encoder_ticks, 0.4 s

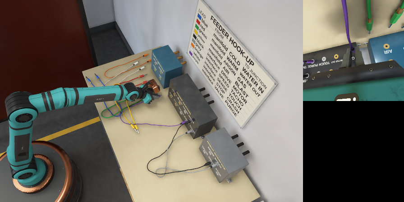R joints 13 17 98 -7 16 8, 944 -203 61, 74 -20 -65, 26 97 0, 12. Camera 374 -826 1352, 34 40 -85, 79 -62 3
2191,2238,3161,1968,2225,2143,12

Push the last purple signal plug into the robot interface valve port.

2286,2225,3074,2183,2332,1879,0
